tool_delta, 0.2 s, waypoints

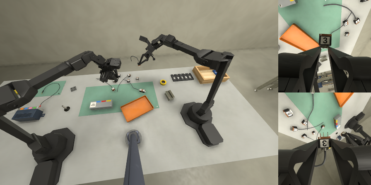R 6 428 546, -69 66 -29, -13 -51 -85, 24. L -143 446 414, 44 89 12, 15 -20 97, 15. Camera 655, 0 83 56, 100 0 0

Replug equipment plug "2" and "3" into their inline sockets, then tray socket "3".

R492519508477491535495 L490511479497485489490
